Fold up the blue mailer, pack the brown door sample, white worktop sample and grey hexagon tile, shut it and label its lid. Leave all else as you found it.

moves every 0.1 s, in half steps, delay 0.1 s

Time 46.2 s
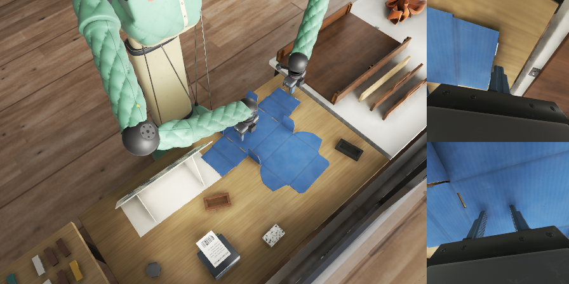C560 R517834448500600500571500570050e426720383 L578831507502600502571497570000e609702603

L493500496e504502480
R497510501500500500500 L488482490
L484460484
L477446478
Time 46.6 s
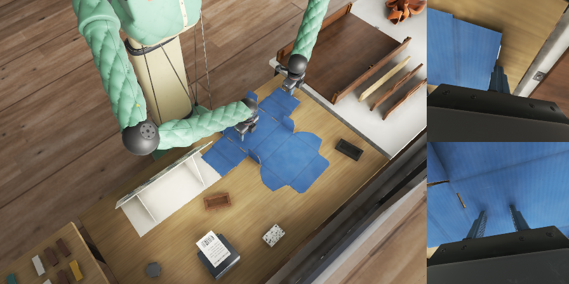C560 R517834448500600500571500570050e426720384 L577833506501600500571499570000e609702602

L468446469
L456454459
R497512501 L445464447
L437474439
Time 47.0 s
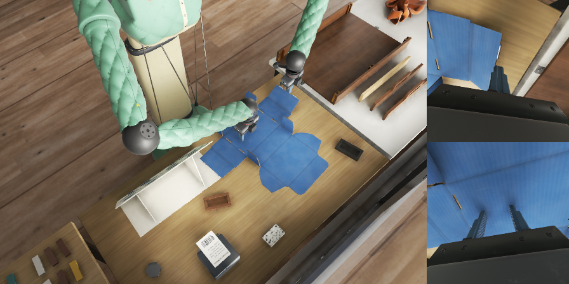C560 R518834448500600500571500570050e426720384 L572823501501600501571499570000e610701600

L435498440e506530427
R500498500 L518500522500500500500
hold
R503498503
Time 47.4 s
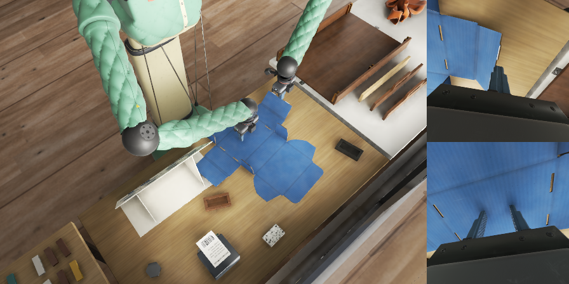C560 R517834447500600500571500570050e426720383 L565821493501600501571499570000e611704593

hold
hold
R497496497489498488500 L495510494491500510500
R496494499480496477500 L494524494481500519500
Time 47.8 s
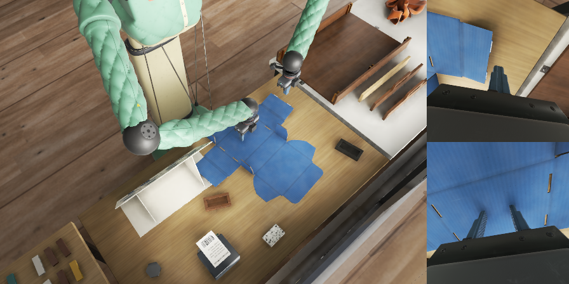C560 R518834448500600500571500570050e426720384 L568820498501600500571499570000e610702598

R497496503484496483500 L494528498476498522500
R497502503 L495526496476498524500
R497504501 L495526496476498524500
R498506499 L495526494476498524500
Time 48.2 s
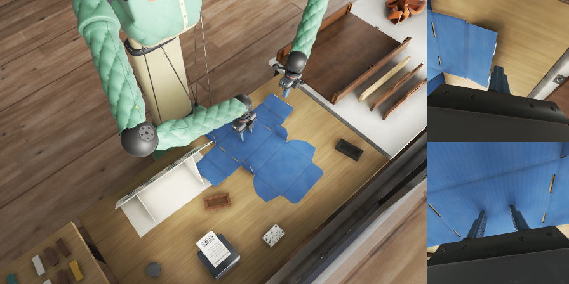C560 R518833448510599491570500572050e424721383 L567826497486598486569520569000e609702604

L494526494476500524500
L494524494476500522500
L492514491485498514500
L490502491
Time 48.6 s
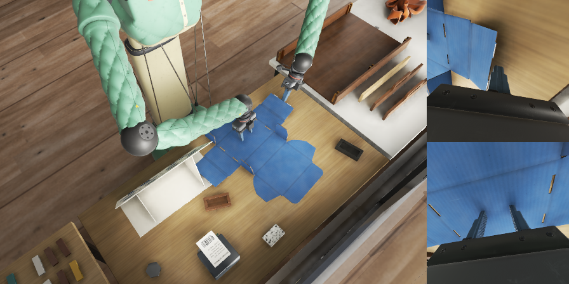C560 R518833448510599491570500572050e424721383 L567832495469590469563544564000e607703608

L488488492
L489480495
L488472492504500495500
R497506501 L485466489509500490500e507496479
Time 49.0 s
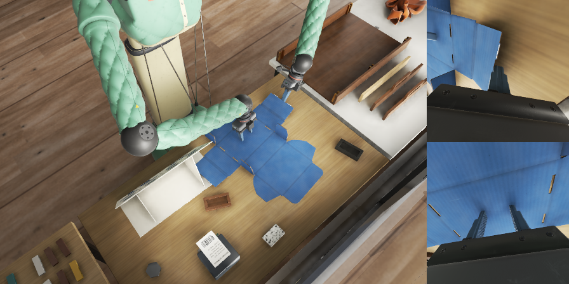C560 R518833448510599491570500572050e424721383 L565831494467589467562546564000e607704608

L478462483515500486500e511496466
L476464478518500483500
L469466471521500479500
L466470466522500477500
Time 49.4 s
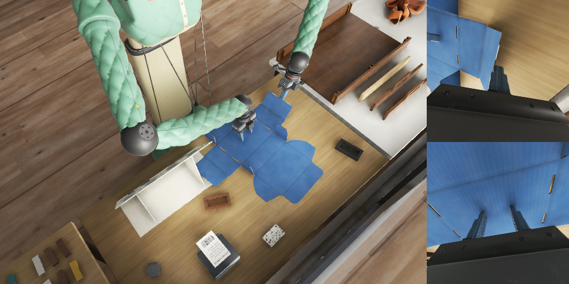C560 R518833448510599490570500572050e424721383 L562824490476594476565534567000e609702603

L460478460524500476500
L453490456524500476500
L448506450522500477500
L448520450518500483500e493546376
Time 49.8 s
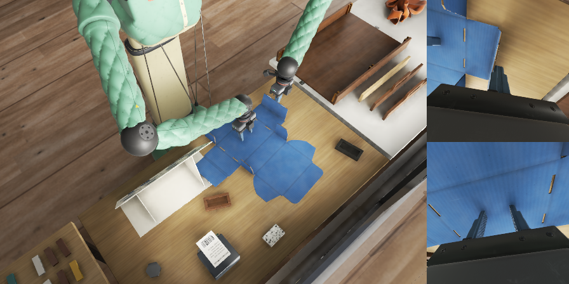C560 R518833448510599490570500572050e424721383 L555820483492599492569512571000e611708587

L453538456512500489500e489544396
L461548465e485542426
L475546480e485538455
L486534491e489526474
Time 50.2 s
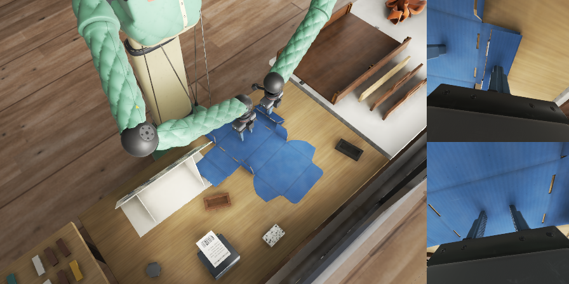C560 R518833448510599491570500572050e425721383 L545829473500600501570499572000e608718565

L492522498e493516483
L494512498
hold
L497494501
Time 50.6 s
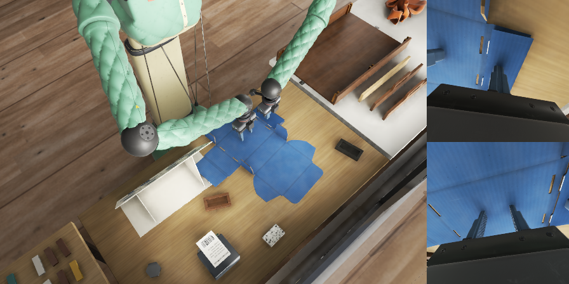C560 R518833448510599490570500572050e425721383 L544833472500600501570499572000e607720564

L507466511
L520436523
L539432544
L552448556e517448572
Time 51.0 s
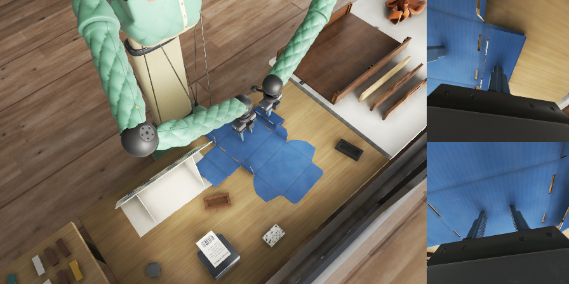C560 R518833448510599491570500572050e425721383 L546826474500600500570499572000e609716568

L552466556e511456564
L545472545e507464552
L522460524
L505444506
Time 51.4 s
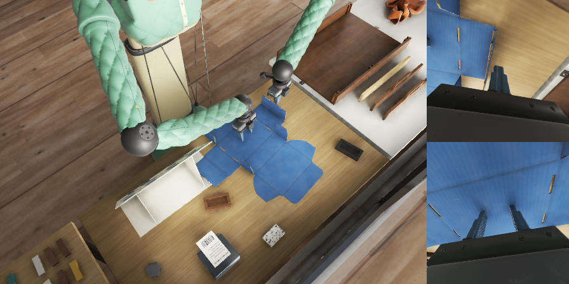C560 R518833448510599490570500572050e424721383 L557818485500600500570500572000e611707583

L494456498
hold
hold
hold
